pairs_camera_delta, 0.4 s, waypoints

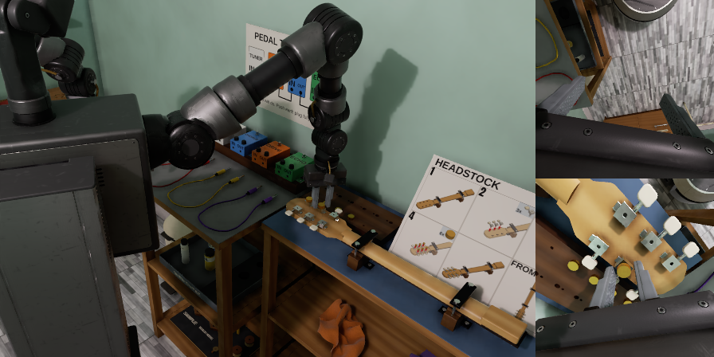R 155 70 1284, -4 85 53, -98 8 -19, 28. L -497 -75 1254, -3 85 53, -94 15 -30, 110. Base. Camera 829, 3 -85 -53

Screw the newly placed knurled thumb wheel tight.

R: position x=+0 y=+0 z=+0 rotation rx=+2.0 ry=-49.2 rz=-30.7 | L: position x=+0 y=+0 z=+0 | base forward=+0 left=+0 turn_left=+0.0
